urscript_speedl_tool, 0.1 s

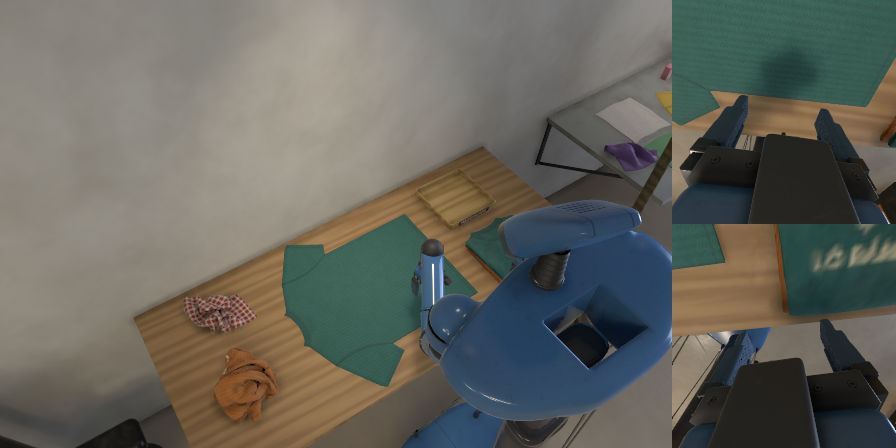R 638 1789 1225, 0 100 0, 81 0 59, 91. L 278 1776 1175, 0 100 0, 88 0 47, 91. Base. Camera 2741, -2 77 64, 100 3 0

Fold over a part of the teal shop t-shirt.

speedl(in_tool([0.026, -0.020, -0.004, -0.01, 0.00, -0.26]), a=5) # right
rq_move(11) # right
speedl(in_tool([-0.036, -0.054, -0.001, -0.01, 0.01, 0.26]), a=5) # left
rq_move(14) # left
set_base([0.000, 0.000, 0.00])
